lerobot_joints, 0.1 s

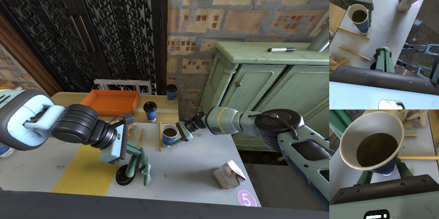R joints 98 15 -128 60 -2 52 61, 494 -10 53, -28 79 -54, 94 34 1, 62. L joints 124 56 -111 142 83 -48 10, 330 114 243, 11 -49 -87, -98 -22 0, 2. Torso joints 459. Base. Head 3 45. Camera 161 5 628, 71 4 -71, 5 -100 0
{"right_j1.pos": 98.0, "right_j2.pos": 15.4, "right_j3.pos": -127.6, "right_j4.pos": 59.6, "right_j5.pos": -2.1, "right_j6.pos": 51.8, "right_j7.pos": 60.7, "right_grip.pos": 57, "left_j1.pos": 124.2, "left_j2.pos": 55.8, "left_j3.pos": -111.3, "left_j4.pos": 142.0, "left_j5.pos": 82.7, "left_j6.pos": -48.4, "left_j7.pos": 9.7, "left_grip.pos": 2, "t1.pos": 459.4, "forward.pos": 0.0, "left.pos": 0.0, "turn_left.pos": 0.0, "pan.pos": 3.1, "tilt.pos": 45.0}

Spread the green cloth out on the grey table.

{"right_j1.pos": 98.8, "right_j2.pos": 15.3, "right_j3.pos": -128.2, "right_j4.pos": 60.7, "right_j5.pos": -2.5, "right_j6.pos": 50.6, "right_j7.pos": 61.3, "right_grip.pos": 55, "left_j1.pos": 119.7, "left_j2.pos": 53.0, "left_j3.pos": -112.6, "left_j4.pos": 141.3, "left_j5.pos": 75.0, "left_j6.pos": -47.0, "left_j7.pos": 14.1, "left_grip.pos": 4, "t1.pos": 459.4, "forward.pos": -0.1, "left.pos": 0.0, "turn_left.pos": 0.0, "pan.pos": 3.1, "tilt.pos": 45.0}
